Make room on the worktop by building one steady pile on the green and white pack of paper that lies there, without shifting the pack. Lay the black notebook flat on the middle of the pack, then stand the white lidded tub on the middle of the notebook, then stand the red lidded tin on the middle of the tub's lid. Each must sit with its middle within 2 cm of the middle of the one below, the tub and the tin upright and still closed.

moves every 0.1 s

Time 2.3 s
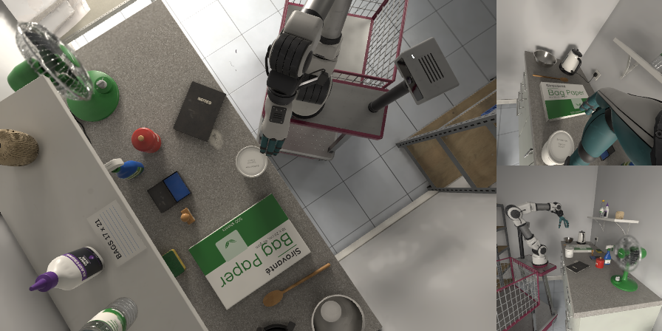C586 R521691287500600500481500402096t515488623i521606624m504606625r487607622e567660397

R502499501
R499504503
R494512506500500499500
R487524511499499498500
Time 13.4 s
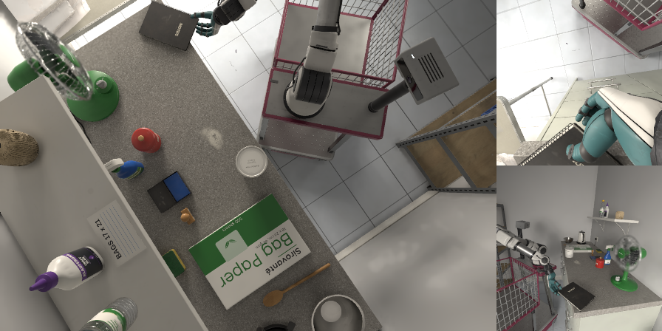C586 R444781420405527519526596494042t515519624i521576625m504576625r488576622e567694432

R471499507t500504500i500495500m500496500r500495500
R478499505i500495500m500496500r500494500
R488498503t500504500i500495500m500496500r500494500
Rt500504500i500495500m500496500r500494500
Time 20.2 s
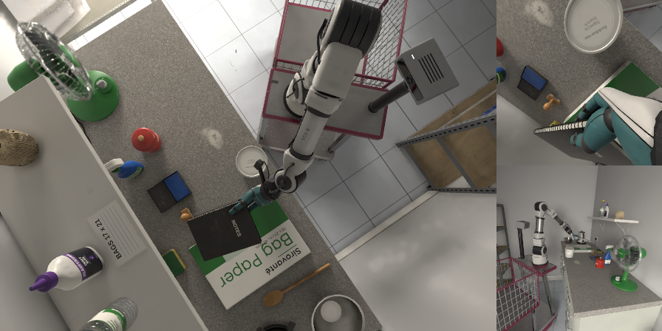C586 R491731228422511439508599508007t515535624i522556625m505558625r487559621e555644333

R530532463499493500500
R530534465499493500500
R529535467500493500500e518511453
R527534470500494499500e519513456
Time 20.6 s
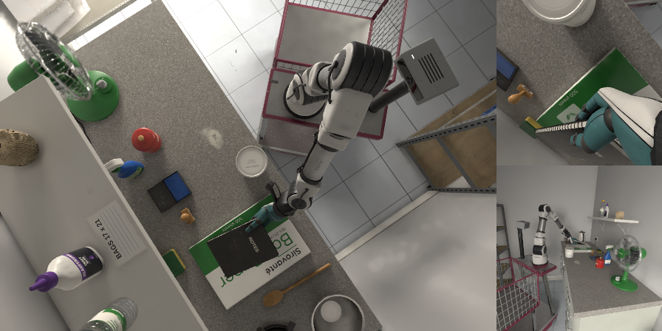C586 R504747212428512431508599509007t515535624i522556625m505558625r487559621e562648312

R521532477503495496500e513513463
R512530486506497493500e501511471
R505524494508499492500
R501518498509500491500
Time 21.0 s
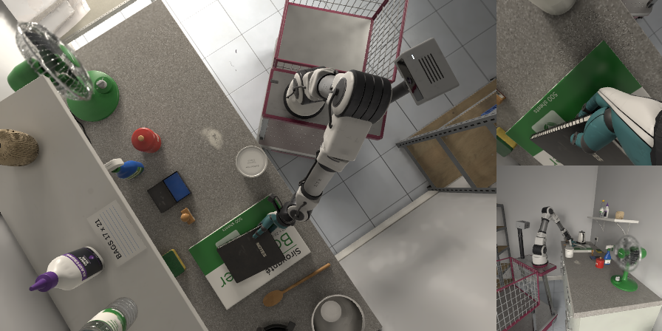C586 R509760206432526431518596519007t516537624i522558626m505559626r487559621e563652299

R500512500509500491500
R500507500508500491500t503533483i498477490m500489495r501495498
R500504501507500492500
R500503501506499493500t503531485i498475489m500488494r501493497
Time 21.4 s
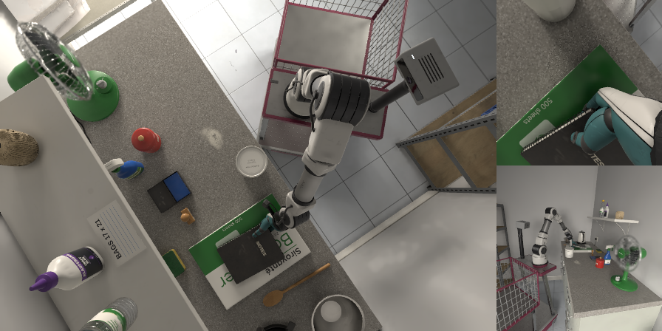C586 R508764206436542435529591530006t516538623i519559626m505559626r488559622e553653298

R501501501504499496500
hold
R501501501502500498500t502533483i496478490m500490495r500495498
hold
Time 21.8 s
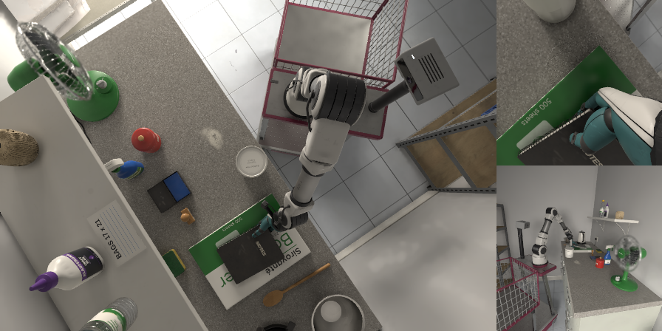C586 R509764206437543435530590531007t517536624i525558626m505558626r488558621e551653298

hold
R500502501504500496500t501526489i495483493m500493497r501496499
R499503500507500494500t500509497i498495498m500498499r500499500
R499503500510500492500t500499500i500502500m500502500r500501500
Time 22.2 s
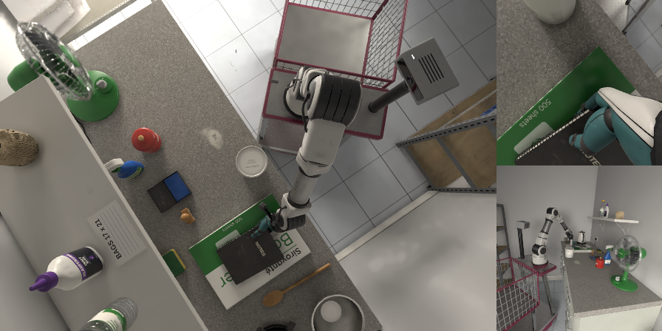C586 R508765206439547436533588533008t517533624i525557626m505557625r488558622e548654297

R499502500512500489500t500499499i501504500m500504500r500504500
R499500500512500488500t500499499i501506500m500507500r500507500
R500499500512500489500t499489499i501516499m500514500r500512500
R501497501511500490500t498485500i498519499m500514500r500516500
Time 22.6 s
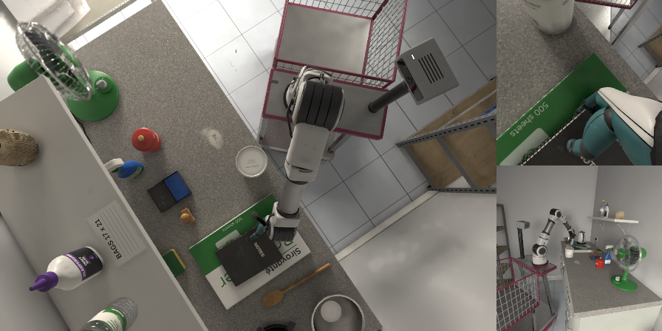C586 R508766206447565445545576546025t517525624i526567626m505563625r488565621e540656295

R502496503510500491500t497486499i495518498m500512500r500511500
R506497508509500492500t498495500i495513499m499515501r500507500
R513498513507500493500t499501500i495509499m499512500r500503500
R521499522506500494500t500503501i496507500m499509500
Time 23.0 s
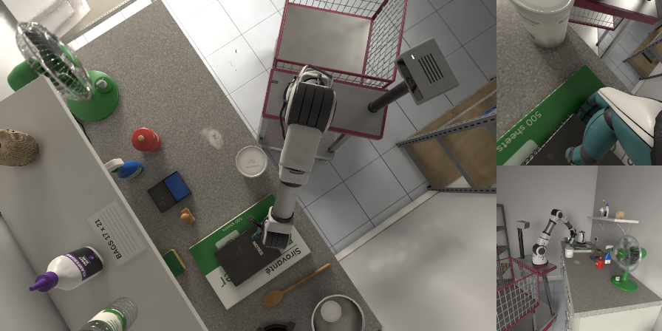C586 R513766210457578454554563556051t515515624i520581624m504580625r487578622e536657294

R527499528506500495500i497505501
R529498531504500497500i498503501
R529496530503500498500i498501501m500501501
R520488521i499501501m500497501
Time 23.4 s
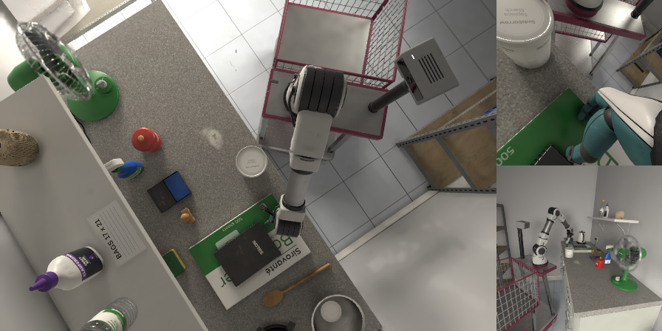C586 R524765222461582459557557559052t515516625i517584625m503583625r487578622e541653301

R510478511500502500500i503496501m501495500
R506473507498504501500i503495501m501495500
R506473507495507503500i503495500
R505481507492512505500i502497500
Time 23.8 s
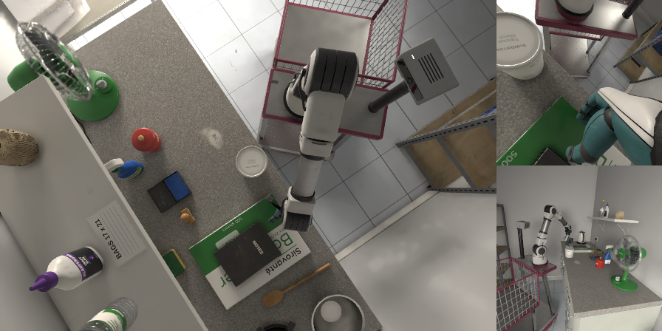C586 R526754225455579458560562551047t515516625i520578626m504578626r487578622e546649310

R504490506489517506500
R503496506486521507500
R503498506485522507500
R503499505485522507500
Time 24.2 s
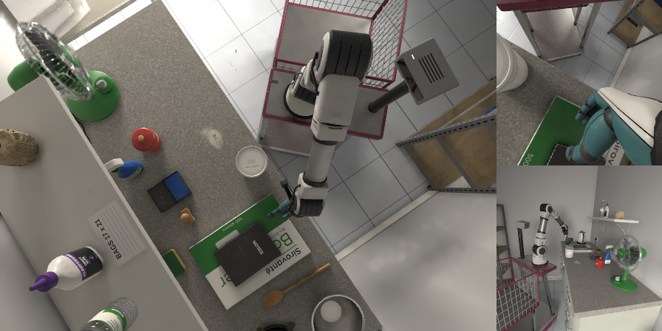C586 R526753227437566459564574522046t515516625i521577626m504578626r488578622e552646319

R503499505484523508500
R504499505484523508500
R504499505484523508500
R503499504484523508500
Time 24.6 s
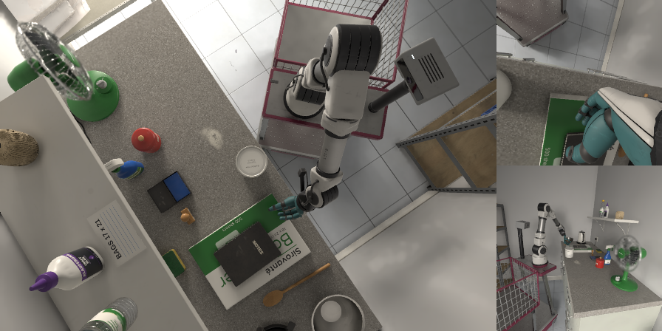C586 R526752229418549471555581483046t515516625i521577626m504578626r488578622e556645322

R502499504484523507500
R502500504485523507500
R501499504485523508500
R502499503484523508500
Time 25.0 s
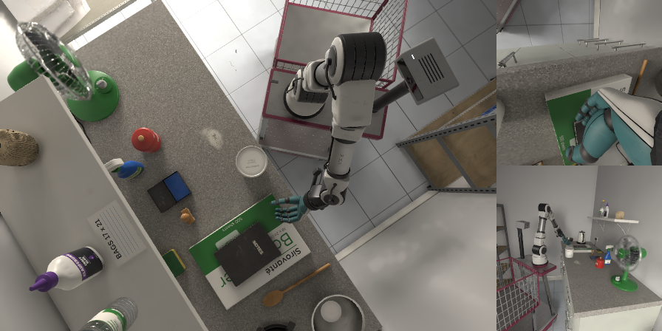C586 R526752231407535492534578449046t515516625i521577626m504578626r488578622e558646318

R502499503483523508500
R501499503484524508500
R500498503484524508500
R500498503484524508500
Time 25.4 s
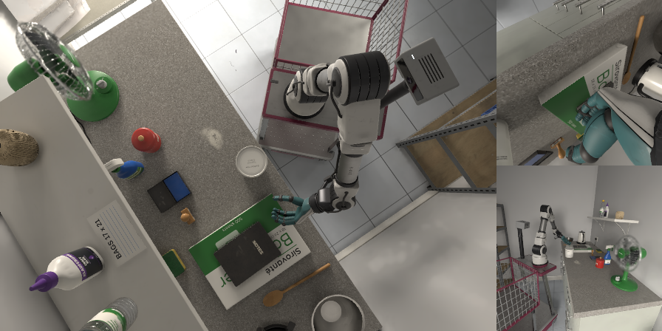C586 R526752233405526518503565424046t515516625i521577626m504578626r488578622e561649308

R500499503485523508500
R500499503485522508500
R500498503484523509500
R499497503484524509500
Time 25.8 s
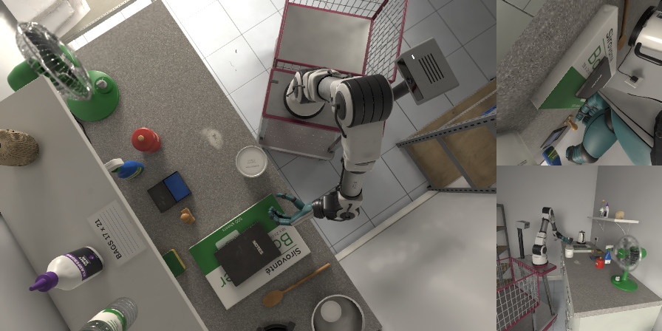C586 R526751235413522544469544416046t515516625i521577626m504578626r488578622e565653297

R498498503485523508500
R499498504485523508500
R499497504485523508500
R499497504485522508500
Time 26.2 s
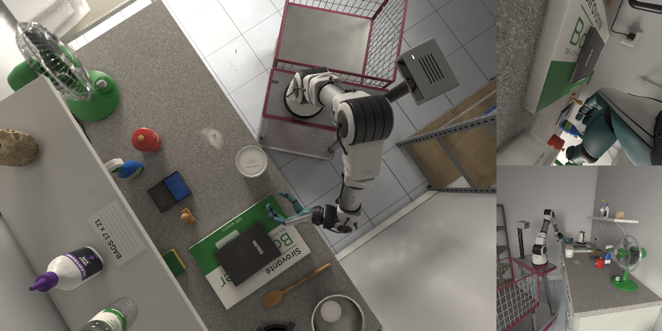C586 R526751238432527568433516427046t515516625i521577626m504578626r488578622e567658288

R498498504486521507500
R496501507489517506500
R494504510493512504500
R493508513496507502500
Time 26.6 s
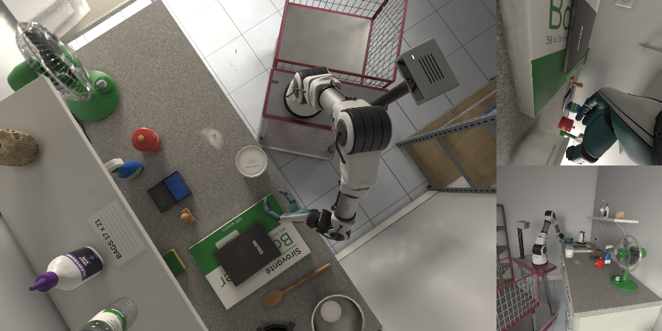C586 R524752240446533577418502442046t515516625i521577626m504578626r488578622e568662283

R492509514498503501500
R495505509
hold
R501499501
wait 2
Rt500494501i500509500m500503500r500501500
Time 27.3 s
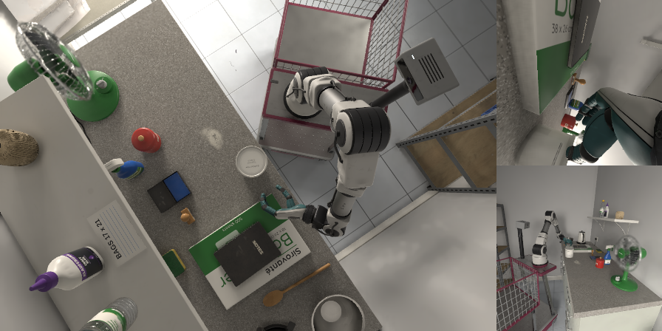C586 R522755244448534578417500444046t515516625i521577626m504578626r488578622e567662282

Rt499477500i500526496m499517499r500510500
Rt499462492i500537490m499532494r500523498
Rt500460484i500540483m500540487r500542489
Rt499470483i500527486m500534485r500540485
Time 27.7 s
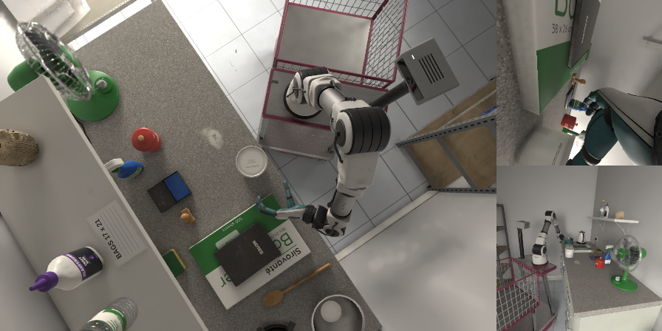C586 R522755244448534578417500444096t514480619i521615617m504609620r487603619e567662283

Rt500485488i500515490r500526487
Rt501494494m500510494r500512491
Rr500505496
R499499502t501503503i500495505m500496504r500496504
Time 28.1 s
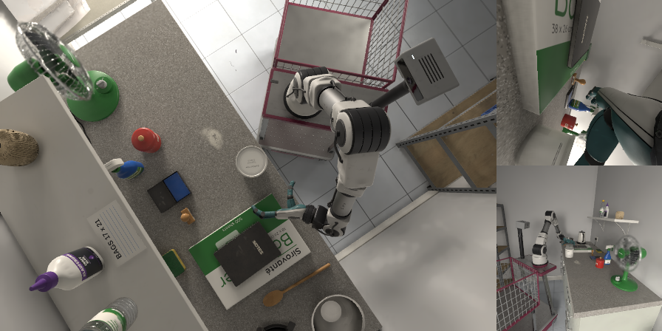C586 R522755244448534578417500444096t515465607i521630607m504630609r487630605e567662283

R495502508t500509508i500490509r500496504
R490506517t500504504i500495504m500495504r500495504
R484509526t500503502i500495504m500495504r500494504
R479511531t500501501r500495504
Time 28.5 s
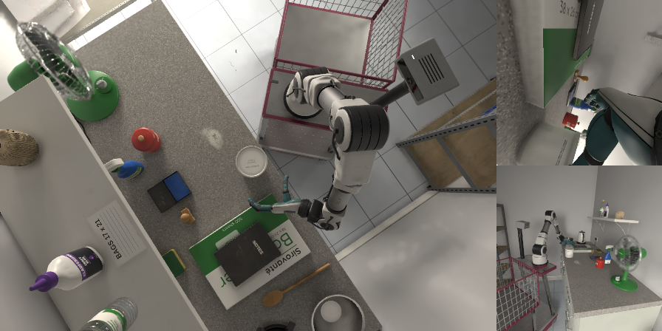C586 R518758251448534578417500444096t515470612i521622613m504624614r487624610e565661284

R479512532
R480512531t500502502m500498501
R482511529t500500499i500498501
R484509526t500505502i500495502m500497501
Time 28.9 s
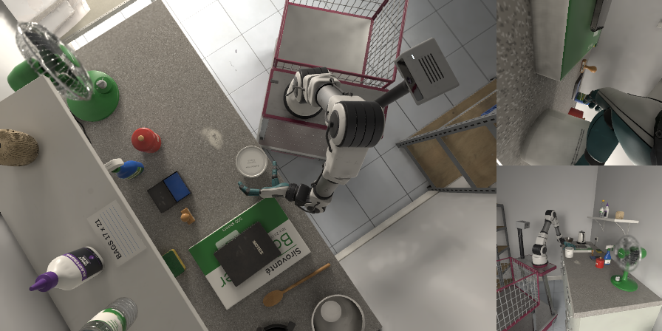C586 R508764264448534578417500444096t515473614i521620616m504620616r487621613e562659286

R488507522t500501500i500499500m500499500
R491505517i500502499m500501500
R495503510
Rm500501500
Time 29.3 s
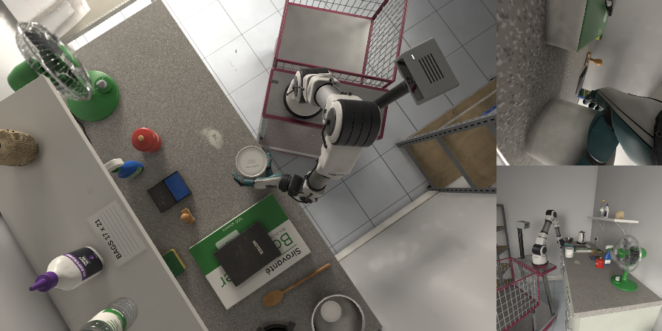C586 R504767271448534578417500444096t515474615i521620616m504620617r487621613e561659286

hold
hold
Rt500508506i500488508m500488508r500488508
Rt500512507
Ri500485508m500487507r500487507
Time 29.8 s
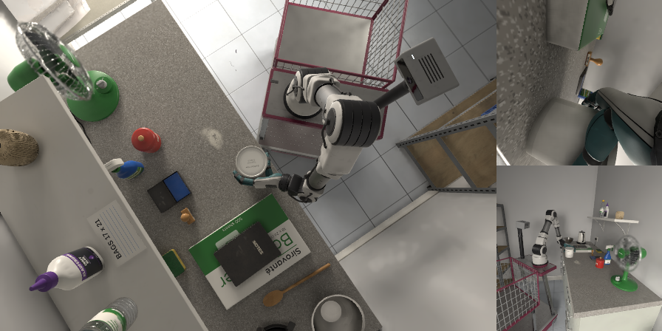C586 R504767271448534578417500444096t515480619i521612621m504612623r487612619e561659286

Rt500502501i500483504m500486502r500486502
Rt500491495i500486502m500487501r500499500
Ri500503499m500488500r500504499
Rt500504501i500499501m500499501r500498501
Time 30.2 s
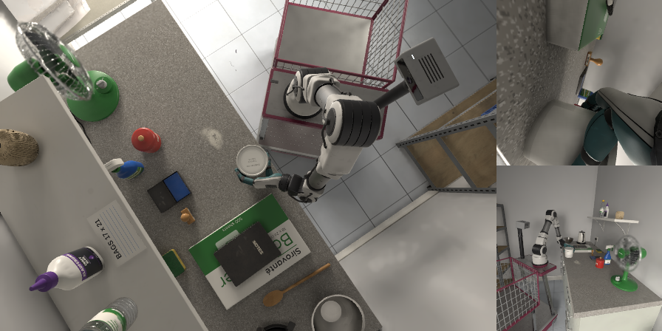C586 R504767271448534578417500444096t515476617i521598625m504597625r487607621e561659286

Rt500529508i499489502m500499500r500495501
Rt500544509i499477502m500495500r500493502
Rt500541506i499477501m500487499r500495501
Rt500536506i499473502m501482500r500492502
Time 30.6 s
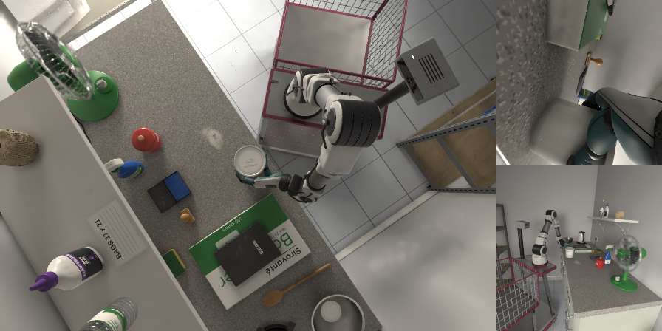C586 R504767271448534578417500444096t515487621i521601625m503603625r488605621e561659286

Rr500491502
Rt501531502i500474502r500493501
hold
hold
Rr499494501
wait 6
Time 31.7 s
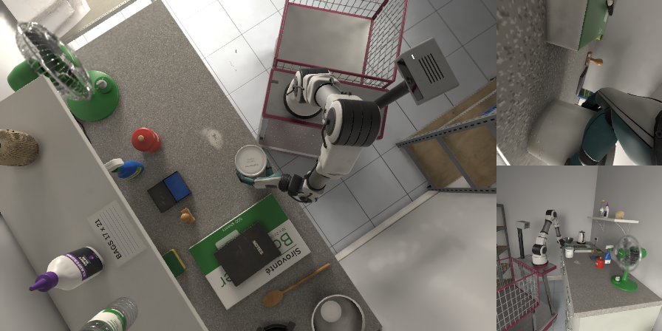C586 R504767271448534578417501444094t515489623i521597626m504599625r488600622e560659286

R501494501
R501487500t501531502
R502479499
R504472496
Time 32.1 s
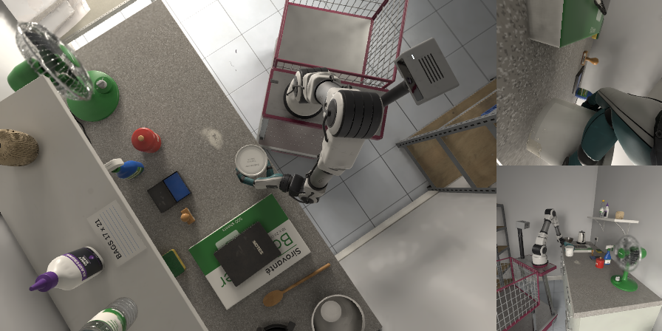C586 R504760270448534578417500444094t518490623i521598626m504599625r488600622e560657291

R504472495t496530502i499475501
R504478496
R503486497
Rt495530502r500494501
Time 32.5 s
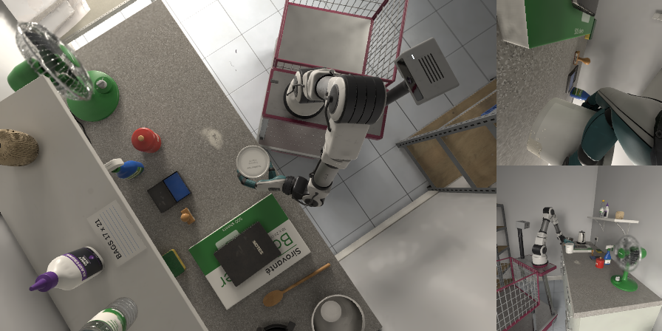C586 R505753268448534578417500444094t518490623i521598626m504599625r488600622e561653298

hold
Rt494530502i500475501
hold
R501497496500498501500
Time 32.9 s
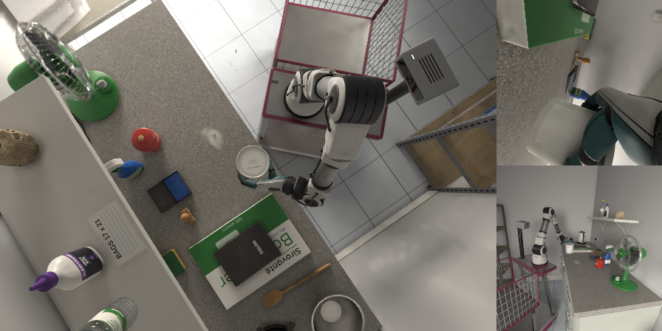C586 R505753268447534578417500444094t516489623i521597626m504599625r488600622e561653298

R501496486500495501500t494529502m501485500
R501495473500492500500
R501494460500488500500
R501493452500484500500
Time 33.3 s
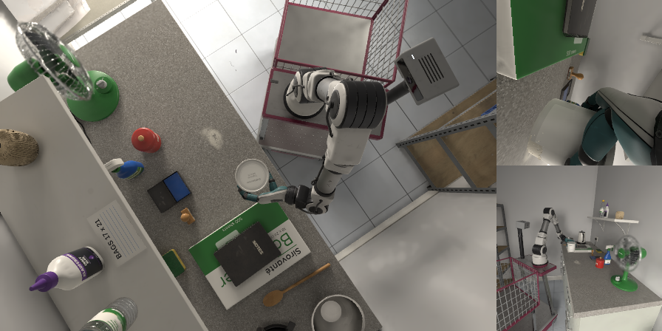C586 R505751254437534570426500433094t515489623i521597626m504599626r488600622e561654295

R501492448500482500500
R500491446500482500500
R500491445499481500500
R500491445499481500500
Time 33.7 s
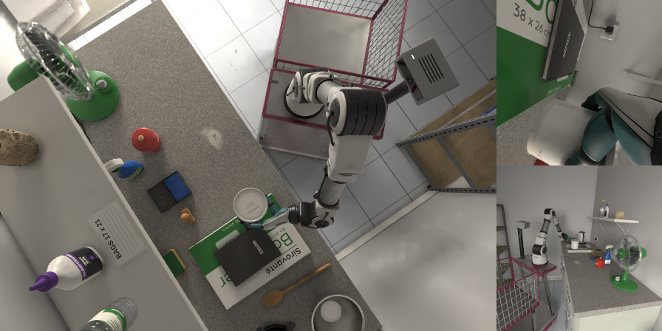C586 R504749232422534553444500417094t515489623i521597626m504599626r488600622e562656292

R500492446500482500500
R499492446500482500500
R499491444499481500500
R499491448499481500500t496528502i500475501
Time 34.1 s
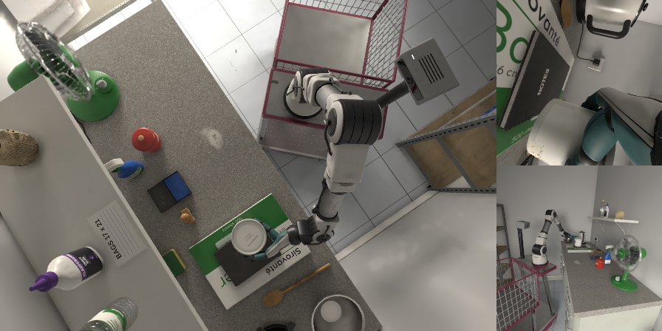C586 R504745204410534528470500404094t515489623i521597626m504599626r488600622e561659287

R499492452500483500500
R499496460500486500500
R499502471499489500500
R500511483499493500500
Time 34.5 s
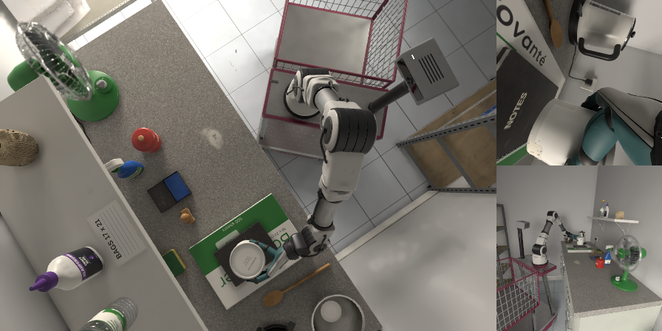C586 R503745188407534512487500401094t515489623i522597626m504599626r488600622e559662282

R501520493
R501521499
R501516501500499500500
R501508501
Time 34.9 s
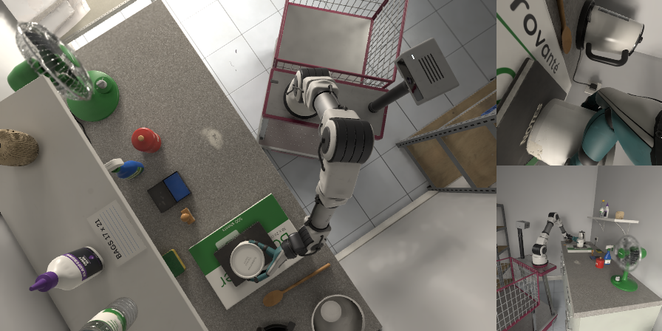C586 R503754186406534509490500400094t515489623i522597626m504599626r488600622e559665277

hold
Rt497527502
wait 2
R500499501t499513502i500487501m500493500r499497501
Rt499500500i500499500m500499500r500500501
Rt500498500i500502500m500502500r500502500
Rt500497499i500500501m500504500r500503500
Rt501496499i500509498m500510498r500509497
